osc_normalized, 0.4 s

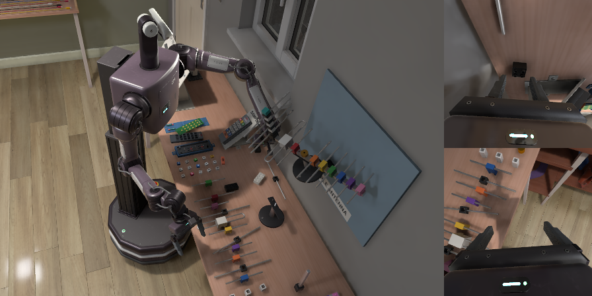R 436 -400 109, 45 -19 -88, -39 -92 0, 110. L 507 296 46, -23 37 -90, -86 -51 0, 50. Base. Camera 706 -1079 1448, -19 66 -73, 93 37 9

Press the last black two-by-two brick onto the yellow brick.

[0.000, 0.000, 0.000, 0.000, 0.000, 0.000, -1.00, 0.010, -0.014, -0.137, -0.001, 0.002, -0.020, 0.09, 0.000, 0.000, 0.000]
